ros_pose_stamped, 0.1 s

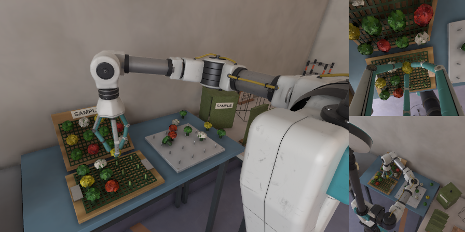R 528 143 905, 0 0 -100, -64 -76 0, 30, tips 0 -21 199, 18 10 199, -20 11 199. Base. Camera -32 310 1345, 71 -53 -47, -57 -82 6
pose: {position: {x: 0.5279, y: 0.1431, z: 0.9046}, orientation: {x: 0.939, y: -0.343, z: 0.000, w: 0.002}}
gripper: {position: 0.0300}
thumb: {thumb_x: 0.0000, thumb_y: -0.0209, thumb_z: 0.1988}
index: {index_x: 0.0181, index_y: 0.0096, index_z: 0.1989}
middle: {middle_x: -0.0200, middle_y: 0.0110, middle_z: 0.1990}
base: {forward: 0.0000, left: 0.0000, turn_left: 0.000}

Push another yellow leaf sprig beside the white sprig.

pose: {position: {x: 0.5284, y: 0.1432, z: 0.8983}, orientation: {x: 0.939, y: -0.343, z: 0.001, w: 0.000}}
gripper: {position: 0.0151}
thumb: {thumb_x: 0.0000, thumb_y: -0.0159, thumb_z: 0.1978}
index: {index_x: 0.0117, index_y: 0.0055, index_z: 0.1969}
middle: {middle_x: -0.0129, middle_y: 0.0072, middle_z: 0.1970}
base: {forward: 0.0000, left: -0.0002, turn_left: 0.000}
